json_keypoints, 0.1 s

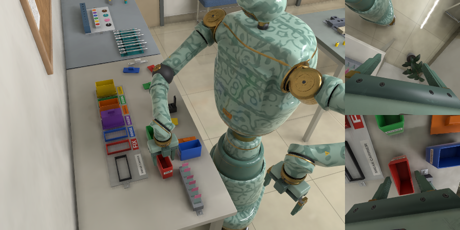R 478 13 66, 0 0 -100, -98 19 0, 64. L 270 410 178, 1 -1 -100, 0 100 -1, 110. Base. Camera 822 631 1039, -37 -60 -71, -85 53 0
{"right": {"points": [478.5, 12.9, 185.9, 519.2, 4.9, 65.7, 436.7, 20.6, 66.1]}, "left": {"points": [269.2, 410.7, 297.7, 269.6, 474.9, 177.3, 270.1, 344.9, 178.2]}, "base": [0.0, 0.0, 0.000]}

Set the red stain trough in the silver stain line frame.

{"right": {"points": [477.8, 13.5, 180.5, 518.7, 5.6, 60.3, 436.1, 21.3, 60.6]}, "left": {"points": [269.1, 410.5, 297.9, 269.5, 474.7, 177.5, 270.0, 344.7, 178.3]}, "base": [0.0, -0.1, 0.000]}
